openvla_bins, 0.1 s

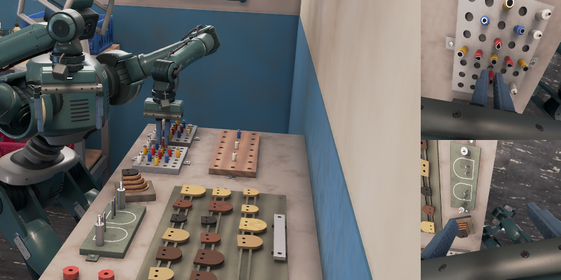R -299 -34 1234, -4 94 33, -96 5 -28, 110. L -141 0 1716, -5 94 34, -99 -8 8, 10. Base. Camera 640, 4 -94 -33

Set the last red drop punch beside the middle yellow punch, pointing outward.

128 128 128 128 128 128 255 128 130 128 128 128 128 16 128 128 128
